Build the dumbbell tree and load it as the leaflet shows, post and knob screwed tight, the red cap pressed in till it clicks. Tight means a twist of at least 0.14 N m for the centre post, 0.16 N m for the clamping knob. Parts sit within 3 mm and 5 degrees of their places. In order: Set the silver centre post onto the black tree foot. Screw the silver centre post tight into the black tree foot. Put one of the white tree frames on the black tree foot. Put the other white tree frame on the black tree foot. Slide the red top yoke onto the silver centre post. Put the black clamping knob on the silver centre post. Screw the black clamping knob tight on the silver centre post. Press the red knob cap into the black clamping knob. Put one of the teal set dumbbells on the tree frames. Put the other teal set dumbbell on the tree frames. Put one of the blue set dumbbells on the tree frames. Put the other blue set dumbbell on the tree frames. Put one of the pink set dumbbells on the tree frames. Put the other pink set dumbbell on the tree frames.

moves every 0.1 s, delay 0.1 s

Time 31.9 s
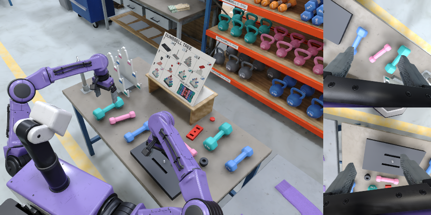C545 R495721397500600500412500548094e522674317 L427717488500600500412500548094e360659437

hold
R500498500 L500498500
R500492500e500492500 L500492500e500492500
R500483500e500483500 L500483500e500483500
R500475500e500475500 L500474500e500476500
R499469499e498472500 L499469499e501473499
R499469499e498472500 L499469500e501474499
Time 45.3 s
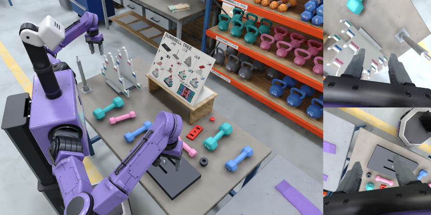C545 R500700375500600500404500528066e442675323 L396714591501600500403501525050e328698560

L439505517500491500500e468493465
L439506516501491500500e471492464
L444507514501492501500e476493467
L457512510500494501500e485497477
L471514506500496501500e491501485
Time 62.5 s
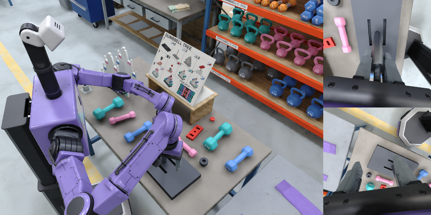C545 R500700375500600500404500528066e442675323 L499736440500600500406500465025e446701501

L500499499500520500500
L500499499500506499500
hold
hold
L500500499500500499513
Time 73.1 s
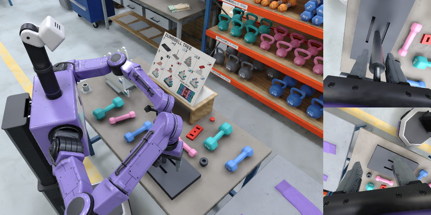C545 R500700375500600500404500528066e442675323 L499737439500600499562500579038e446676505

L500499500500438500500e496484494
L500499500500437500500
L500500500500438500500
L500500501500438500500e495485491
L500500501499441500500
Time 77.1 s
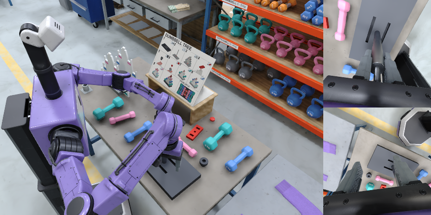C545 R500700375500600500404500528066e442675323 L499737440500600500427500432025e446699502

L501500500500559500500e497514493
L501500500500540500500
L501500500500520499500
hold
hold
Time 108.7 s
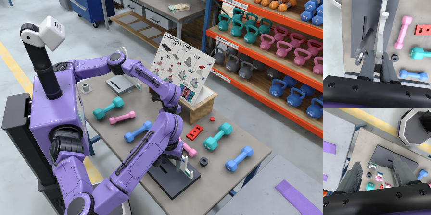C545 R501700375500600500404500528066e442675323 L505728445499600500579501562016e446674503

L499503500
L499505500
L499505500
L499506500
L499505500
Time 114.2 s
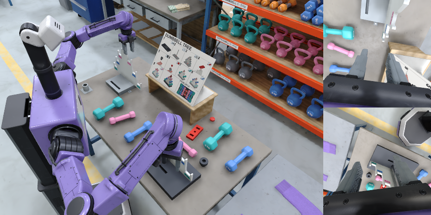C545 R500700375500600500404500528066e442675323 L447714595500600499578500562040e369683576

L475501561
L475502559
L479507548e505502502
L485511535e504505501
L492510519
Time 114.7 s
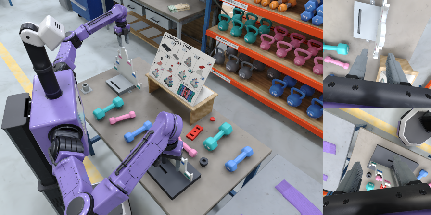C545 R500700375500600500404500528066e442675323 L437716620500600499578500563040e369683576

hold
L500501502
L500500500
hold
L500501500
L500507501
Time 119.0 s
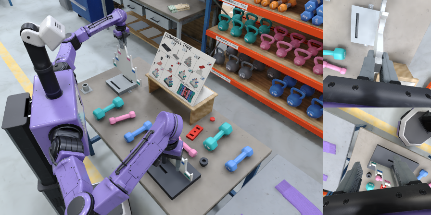C545 R501700375500600500404500528066e442675323 L435723622500600500577500563016e368686576

L495476447
L497477439
L501481436
L505487436
L508491436
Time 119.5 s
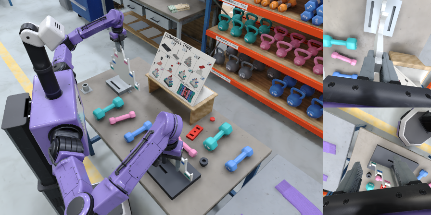C545 R500700375500600500404500528066e442675323 L434714597500600501577499563016e358688575

L510495436500501500500
L511497435
L512498434
L513498435
L514499435
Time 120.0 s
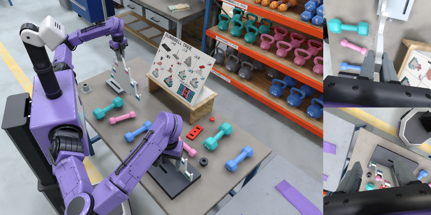C545 R500700375500600500404500528066e442675323 L438713568500600501578499563016e359687575

L513499436
L513499435
L513499435e536489503
L513499435
L513499435
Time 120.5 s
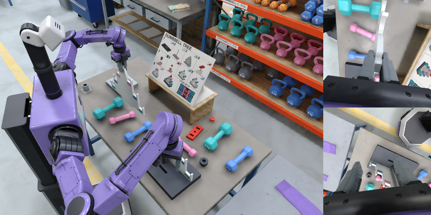C545 R501700375500600500404500528066e442675323 L444713539500600501578499563016e370682576

L513499435
L513499435
L512499435
L512499435e556482481
L513499435e557484476
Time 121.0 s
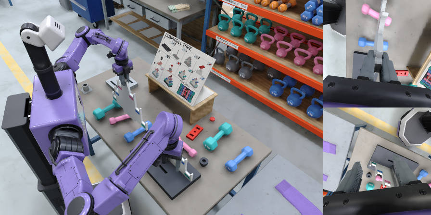C545 R501700375500600500404500528066e442675323 L449713510500600501578499563016e392675573

L513499435e557484470
L513499435e554483465
L513499436e551483460
L513499435e548486457
L515499436e545488452
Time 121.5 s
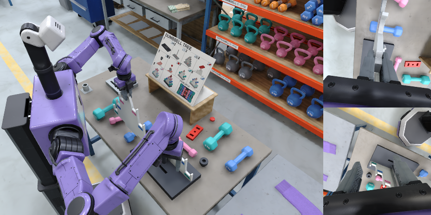C545 R501700375500600500404500528066e442675323 L455713481500600501578500563016e417667559

L519500437e541491449
L524502439e538496446
L530505443
L536507447
L543509453e525510447
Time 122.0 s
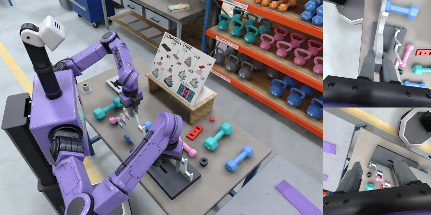C545 R501700375500600500404500528066e442675323 L465715454500600501578500563016e435664535

L548511459499501499500
L552513465
L552514470
L543517478
L530519485e507518470
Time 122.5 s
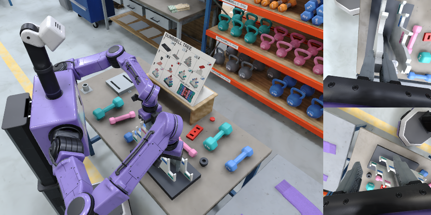C545 R501700375500600500404500528066e442675323 L486721437500600500579500562016e444670512

L516514493e505515483
L506506498e503509492
Le501502498
hold
L500499500
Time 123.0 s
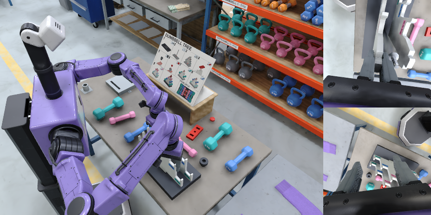C545 R501700375500600500404500528066e442675323 L492726434500600500578500562016e446675504

hold
L500501500
L499503500
L498505501
L499505500
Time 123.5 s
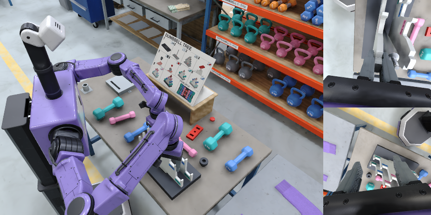C545 R501701375500600500404500528066e442675323 L492727434501600500578499562016e446676504

L499505500
L499505500
L500505500
L500505500
L500505500
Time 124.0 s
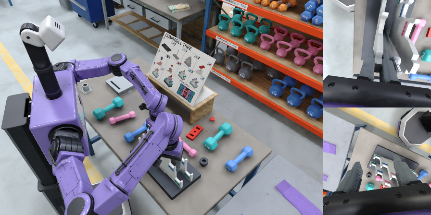C545 R501701375500600500404500528066e442675323 L492730434500600500578500562016e446677504

L499505500
L499505500
L499504500
L500503500
hold
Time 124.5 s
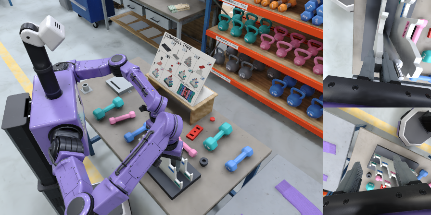C545 R501700375500600500404500528066e442675323 L492732434500600500578499562016e446678504

hold
hold
L500499500
hold
hold
L500499500
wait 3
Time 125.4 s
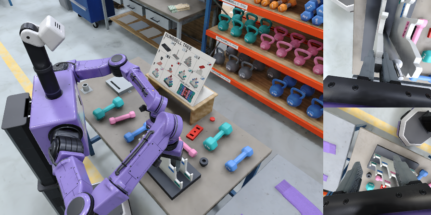C545 R501700375500600500404500528066e442675323 L492732434500600500578500562016e446678504

hold
L500499500500500500510
L500501500500500500505
L500502500
L500503501
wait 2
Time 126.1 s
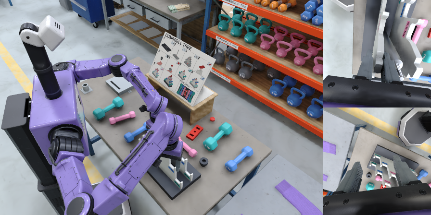C545 R500700375500600500404500528066e442675323 L492733434500600500578500562021e446678504

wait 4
L500500501
hold
hold
hold
L499489500
L500477500
L500465500e497482496
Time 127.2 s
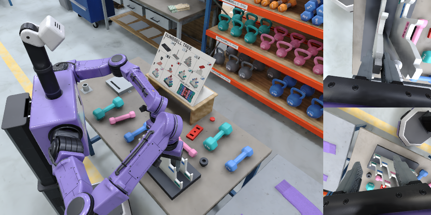C545 R501700375500600500404500528066e442675323 L492733434500600500578500562021e446678505

L500459501e496481496
L501454506e495478498
L502453513e495477501
L506456525e493479511
L508462534500500501540e493483517
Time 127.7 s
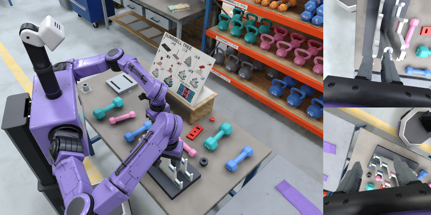C545 R501700375500600500404500528066e442675323 L493714436501600500578500562021e444668504

L508470536501500501540e493487518
L507477531501500500534
L504487518
L502494507
L500499501
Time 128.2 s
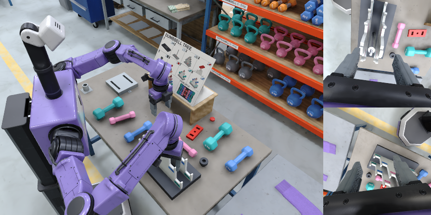C545 R501700375500600500404500528066e442675323 L496701449500600500578499562070e442663511

hold
hold
hold
hold
hold
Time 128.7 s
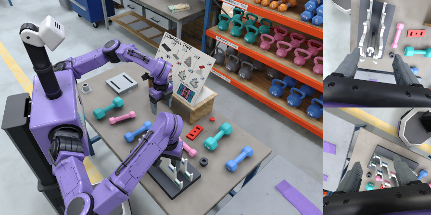C545 R501700375500600500404500528066e442675323 L496701450500600501578499562070e442662511

hold
B500500497
B500500489
B500500477
R499500499 B500500464
R499500497 L499499497 B500500453
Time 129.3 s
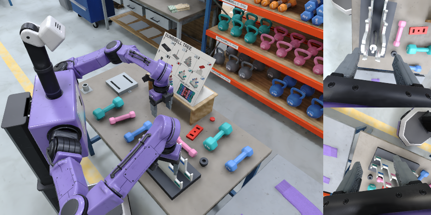C545 R498700370500600500405500532066e438675321 L496701445500600500581499559070e444662509

B500500443
R499500498 B500500435
B500500428
L500500500 B500500424
B500500422
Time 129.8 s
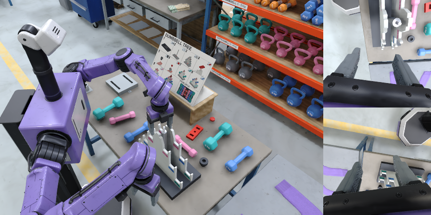C545 R478701343500600500415500553066e411675310 L494701416500600501592499538070e457662492

B500500421
L499500500 B500500422
B500500426
B500500432
B500500439
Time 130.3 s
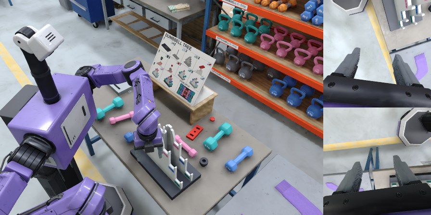C545 R446701318500600500433500575066e373675305 L482701383501600501599499511070e468662467

B500500448
B500500458
L501500502 B500500469
B500500482
R502500502 L502500502 B501500493
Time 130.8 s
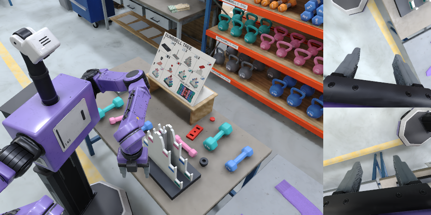C545 R426701308500600500446500584066e348675307 L472701367501600501600499495070e472662450

B508500500
B520500501
L503501499500500501500 B533500501
R506502497 B544500501
B553500501
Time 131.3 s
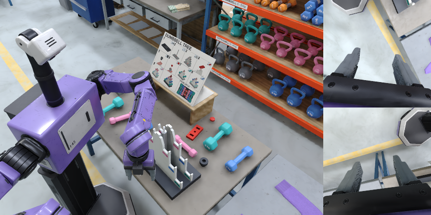C545 R434700304501600500447501585066e354675304 L480700363501600500600499494070e479662445

B560500501
L501500501 B564500501
B566500501
B564500501
R500500500 B561500501
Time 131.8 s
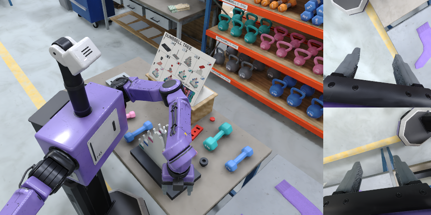C545 R465700290500600500446500584066e383675291 L511701349500600500600500495070e507662432

B554500501
B546500501
B535500500
B523500500
B510500500
